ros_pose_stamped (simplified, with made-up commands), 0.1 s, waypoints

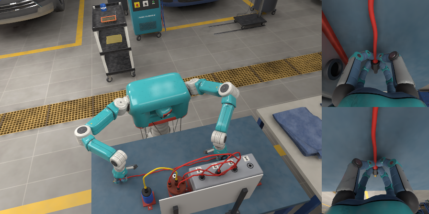R 509 -370 12, 2 -15 -99, 68 -73 12, 10, tips 0 -9 120, 10 0 120, 0 14 122, -15 0 122. L 556 248 13, 2 19 -98, -76 -64 -14, 15, tips 0 9 120, 10 0 120, 0 -19 123, -19 0 122. Base. Camera 1148 -230 1213, -68 15 -72, 28 96 -6
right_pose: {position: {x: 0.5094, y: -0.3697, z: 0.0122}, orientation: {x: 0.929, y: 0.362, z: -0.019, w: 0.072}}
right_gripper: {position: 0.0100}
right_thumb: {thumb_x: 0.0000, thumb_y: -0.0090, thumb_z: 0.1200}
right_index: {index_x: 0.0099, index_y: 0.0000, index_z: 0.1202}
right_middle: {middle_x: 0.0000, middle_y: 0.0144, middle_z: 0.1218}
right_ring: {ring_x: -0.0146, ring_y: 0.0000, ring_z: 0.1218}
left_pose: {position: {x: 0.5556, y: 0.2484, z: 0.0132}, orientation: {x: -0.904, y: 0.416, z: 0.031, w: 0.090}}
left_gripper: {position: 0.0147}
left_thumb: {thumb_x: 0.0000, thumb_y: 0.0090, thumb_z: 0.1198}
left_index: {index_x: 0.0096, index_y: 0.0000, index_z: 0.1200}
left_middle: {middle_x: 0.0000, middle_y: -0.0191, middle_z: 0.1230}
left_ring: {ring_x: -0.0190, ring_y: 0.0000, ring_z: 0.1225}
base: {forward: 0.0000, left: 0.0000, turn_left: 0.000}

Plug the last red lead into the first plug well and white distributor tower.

right_pose: {position: {x: 0.5095, y: -0.3675, z: 0.0258}, orientation: {x: 0.930, y: 0.359, z: -0.021, w: 0.072}}
right_gripper: {position: 0.0000}
right_thumb: {thumb_x: 0.0000, thumb_y: 0.0190, thumb_z: 0.0959}
right_index: {index_x: -0.0283, index_y: 0.0000, index_z: 0.0807}
right_middle: {middle_x: 0.0000, middle_y: -0.0276, middle_z: 0.0793}
right_ring: {ring_x: 0.0279, ring_y: 0.0000, ring_z: 0.0793}
left_pose: {position: {x: 0.5555, y: 0.2487, z: 0.0261}, orientation: {x: -0.905, y: 0.415, z: 0.031, w: 0.090}}
left_gripper: {position: 0.0006}
left_thumb: {thumb_x: 0.0000, thumb_y: -0.0232, thumb_z: 0.0875}
left_index: {index_x: -0.0306, index_y: 0.0000, index_z: 0.0685}
left_middle: {middle_x: 0.0000, middle_y: 0.0314, middle_z: 0.0634}
left_ring: {ring_x: 0.0308, ring_y: 0.0000, ring_z: 0.0648}
